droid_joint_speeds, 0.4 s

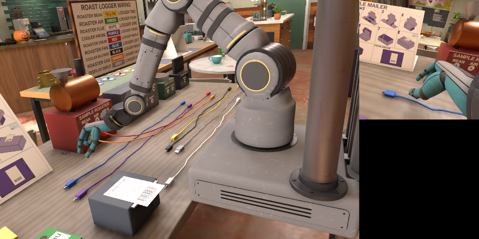R joints 12 42 13 115 -34 -30 54, 555 92 74, 20 57 -80, 97 -21 9, 15, tips 12 20 105, 13 58 106, 5 37 62. Torso joints 583. Base. Camera -48 617 448, 43 -82 -37, -90 -44 -8

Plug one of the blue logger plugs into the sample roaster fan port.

[0.21, 0.05, 0.25, -0.12, -0.57, 0.28, 0.33, 0.82, 0.000, 0.000, 0.000, 0.000, 0.000, 0.000, 0.000, 0.000, 0.000, 0.000, 0.000, 0.000, 0.000]
